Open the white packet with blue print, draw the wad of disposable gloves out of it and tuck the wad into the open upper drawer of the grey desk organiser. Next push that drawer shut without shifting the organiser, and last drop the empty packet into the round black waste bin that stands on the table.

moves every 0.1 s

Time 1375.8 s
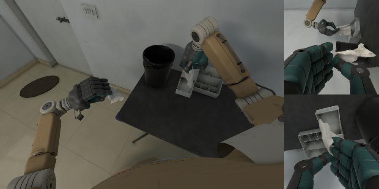C554 R575618389526591533421501561000t500491679i543508684m514508684r486508684l457508684e601592306 L453623351591489541511599501000t500511679i543493684m514493684r486494683l457494683e419614246

hold
hold
hold
hold
hold
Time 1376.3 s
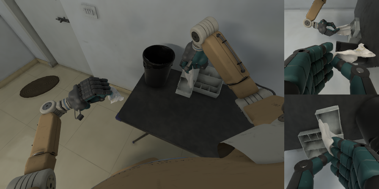C554 R575618389526591533421501561000t500491679i543508684m514508684r486508684l457508684e601592306 L453623351591489541511599501000t500511679i543493684m514493684r486494683l457494683e419614246

hold
hold
hold
hold
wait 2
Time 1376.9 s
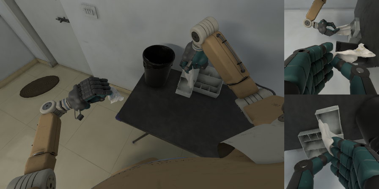C554 R575618389526591533421501561000t500491679i543508684m514508684r486508684l457508684e601592306 L453623351591489541511599501000t500511679i543493684m514493684r486494683l457494683e419614246

hold
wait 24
R500502498
R500506498
R500508498
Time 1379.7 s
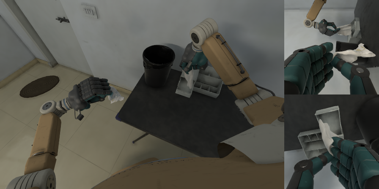C554 R575620389526591533421501561000t500491679i543508684m514508684r486508684l457508684e600593305 L453623351591489541511599501000t500511679i543493684m514493684r486494683l457494683e419614246

R499508498
R499508498
R500508499
R501508500
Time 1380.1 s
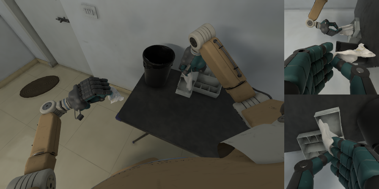C554 R575624389526591533421501561000t500491679i543508684m514508684r486508684l457508684e599596303 L453623351591489541511599501000t500511679i543493684m514493684r486494683l457494683e419614246

R501508500
R501507500
R501507500
R501507500500500501500
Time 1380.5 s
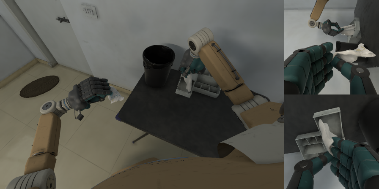C554 R576628390526591533421501561000t500491679i543508684m514508684r486508684l457508684e598597302 L453623351591489541511599501000t500511679i543493684m514493684r486494683l457494683e419614246

R502508499499500502500
R503508499498500502500
R503507499497500502500
R502507498497500503500
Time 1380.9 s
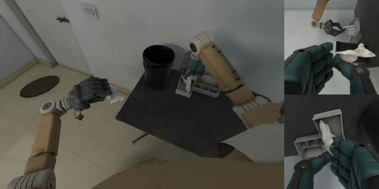C554 R577633390524593530421500561000t500491679i543508684m514508684r486508684l457508684e599597301 L453623351591489541511599501000t500511679i543493684m514493684r486494683l457494683e419614246

R502506498497500503500
R501503498
R500499499
hold
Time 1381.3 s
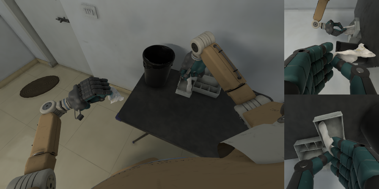C554 R578635390521594527421500561000t500491679i543508684m514508684r486508684l457508684e600596301 L453623351591489541511599501000t500511679i543493684m514493684r486494683l457494683e419614246

hold
hold
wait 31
R500503498499499501500
R501507498498497501500
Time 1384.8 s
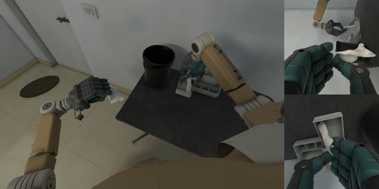C554 R578637390520594526420500560000t500491679i543508684m514508684r486508684l457508684e600596301 L453623351591489541511599501000t500511679i543493684m514493684r486494683l457494683e419614246

R502509498498496501500
R502509498498496502500
R502509498498497502500
R502508498498497501500
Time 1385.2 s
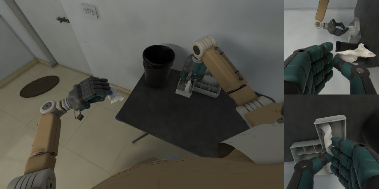C554 R579641390517596524417500556000t500491679i543508684m514508684r486508684l457508684e601596300 L453623351591489541511599501000t500511679i543493684m514493684r486494683l457494683e419614246

R501508498498496501500
R501509498498496502500
R502509498498497502500
R502508498498497501500
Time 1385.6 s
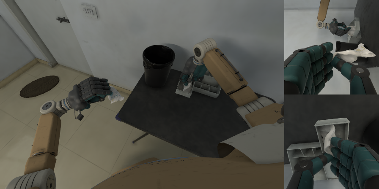C554 R579646390513597521414500551000t500491679i543508684m514508684r486508684l457508684e602596299 L453623351591489541511599501000t500511679i543493684m514493684r486494683l457494683e419614246

R501504498
R500500498500499501500
hold
hold
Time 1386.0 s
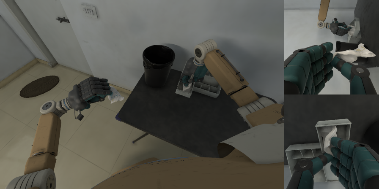C554 R580647389512597521413500550000t500491679i543508684m514508684r486508684l457508684e602596299 L453623351591489541511599501000t500511679i543493684m514493684r486494683l457494683e419614246

hold
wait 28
R499501499499499500500
R499503499
R499504498499499500500
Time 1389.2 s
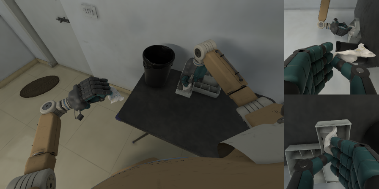C554 R579648389511597520413500549000t500491679i543508684m514508684r486508684l457508684e602597299 L453623351591489541511599501000t500511679i543493684m514493684r486494683l457494683e419614246

R499504498499499500500
R499504498498499501500
R499503498
R500503498499499501500
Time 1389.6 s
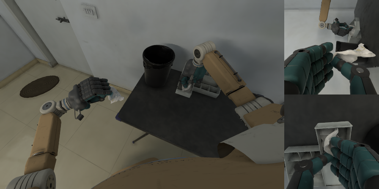C554 R579651389510598518412500548000t500491679i543508684m514508684r486508684l457508684e601597300 L453623351591489541511599501000t500511679i543493684m514493684r486494683l457494683e419614246

R499504498499498501500
R499504499
R499503499499499500500
R499503498498499500500
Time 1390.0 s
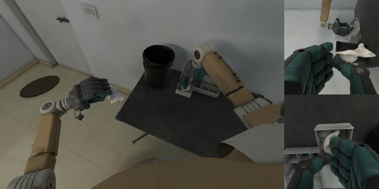C554 R579653389509598516411500546000t500491679i543508684m514508684r486508684l457508684e600598300 L453623351591489541511599501000t500511679i543493684m514493684r486494683l457494683e419614246

R499504498498499501500
R500498498500500500500
R500498499500500500500
hold
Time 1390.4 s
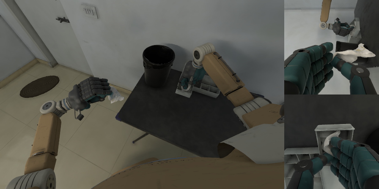C554 R579654389509598516411501546000t500491679i543508684m514508684r486508684l457508684e600598300 L453623351591489541511599501000t500511679i543493684m514493684r486494683l457494683e419614247

R499498499
hold
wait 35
R498498497499499501500
R497498495498498502500
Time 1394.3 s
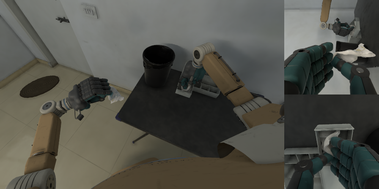C554 R579654389508599515411500545000t500491679i543508684m514508684r486508684l457508684e600597300 L453623351591489541511599501000t500511679i543493684m514493684r486494683l457494683e419614247

R496499495498498502500
R496499495498499501500
R497500496498499501500
R498501497
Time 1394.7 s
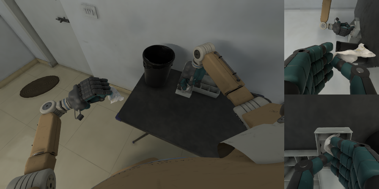C554 R577654387506599512410500543000t500491679i543508684m514508684r486508684l457508684e600597300 L453623351591489541511599501000t500511679i543493684m514493684r486494683l457494683e419614246

R499502498
R499503498
R499504498
R500504498
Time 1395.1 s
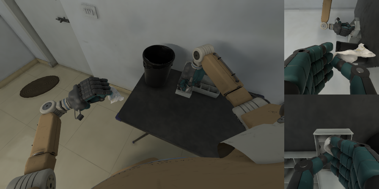C554 R577656387505599512410500543000t500491679i543508684m514508684r486508684l457508684e599598300 L453623351591489541511599501000t500511679i543493684m514493684r486494683l457494683e419614246

R500503499
R500503499
R499504499
R499504498
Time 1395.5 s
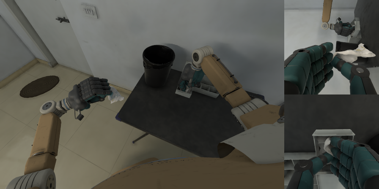C554 R577659387505599512410500543000t500491679i543508684m514508684r486508684l457508684e598599300 L453623351591489541511599501000t500511679i543493684m514493684r486494683l457494683e419614246

R499504498
R500503499
R500502499
hold
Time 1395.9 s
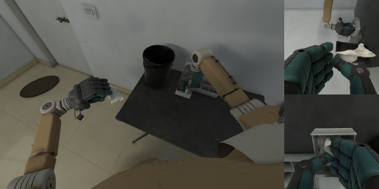C554 R577661387505599512410500543000t500491679i543508684m514508684r486508684l457508684e597600299 L453623351591489541511599501000t500511679i543493684m514493684r486494683l457494683e419614247

hold
hold
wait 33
R500499499499500500500
R500501499497500501500
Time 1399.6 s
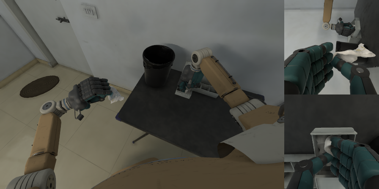C554 R577661387505599511410500543000t500491679i543508684m514508684r486508684l457508684e597600300 L453623351591489541511599501000t500511679i543493684m514493684r486494683l457494683e419614247

R499503499496500502500
R500503499496500502500
R500502499
R500500499
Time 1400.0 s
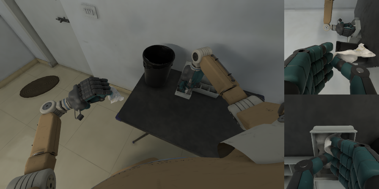C554 R577663387502600506410500544000t500491679i543508684m514508684r486508684l457508684e596598302 L453623351591489541511599501000t500511679i543493684m514493684r486494683l457494683e419614246

hold
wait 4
R500499498500500500500t500522488i500488494m500488494r500488494l500489494
Rt500511495i500496497m500496497r500496497l500496497
Rt500495500i500506499m500507499r500507499l500506499
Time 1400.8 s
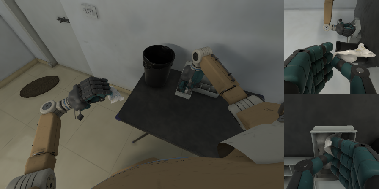C554 R577663387502600505410500544000t500491678i543508684m514508684r486508684l457508684e596598303 L453623351591489541511599501000t500511679i543493684m514493684r486494683l457494683e419614247

R499499499t500487502i500511500m500511500r500508499l500511500
R499499499t500485502i500510499m500510499r500510499
Rt500486502i500509500r500509500l500506500
Rt500487502i500507500m500503500r500506500
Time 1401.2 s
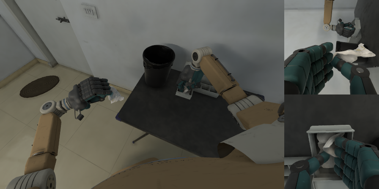C554 R577662387502600505410500543012t500481679i543518683m514518683r486518683l457518683e596598303 L453623351591489541511599501000t500511679i543493684m514493684r486494683l457494683e419614247

Rr500505500
Rt500490502
Rt500490502
Ri500505501
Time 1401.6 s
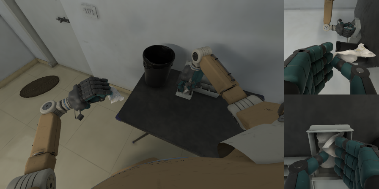C554 R577662388502600505410500543016t500478680i543519683m514519683r486519683l457519683e596598303 L453623351591489541511599501000t500511679i543493684m514493684r486494683l457494683e419614247

Rt500497501i500503501r500503501l500501501
Rt500503499i500500501r500500501l500499500
Rt500507498i500498500m500498500r500498500l500498500
R501499498t500509497i500497499m500497499r500497499l500497499
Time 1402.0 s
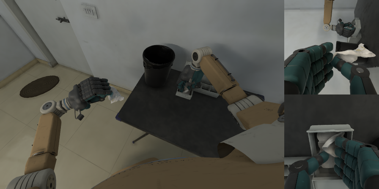C554 R577662388502600505410500544012t500481679i543518683m514518683r486518683l457518683e596598303 L453623351591489541511599501000t500511679i543493684m514493684r486494683l457494683e419614247

R500496498t500506498
R499492498t500502500i500499500m500499500r500499500l500499500
R499488498t500497502i500501501m500501501r500501501l500501501
R499486498t500494503i500502501m500502501r500502501l500502501
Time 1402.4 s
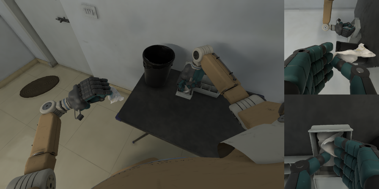C554 R577659387502600506410500544009t500483678i543517683m514517683r486517683l457517683e597598303 L453623351591489541511599501000t500511679i543493684m514493684r486494683l457494683e419614246

R500485498t500495502
R500484498501499499500t500495501
R499483498502500499500i500501500m500501500r500501500l500501500
R498481497504500498500
